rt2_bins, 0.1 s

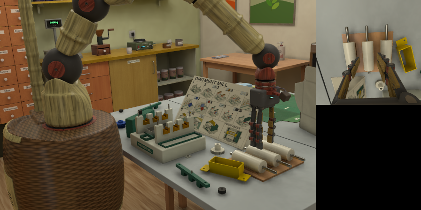R 586 -350 801, 0 0 -100, -100 -8 0, 55. Base. Camera -219 -1152 1254, 44 85 -28, 88 -47 -6

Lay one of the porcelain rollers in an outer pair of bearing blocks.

0 127 129 121 129 127 130 149 128 128 128
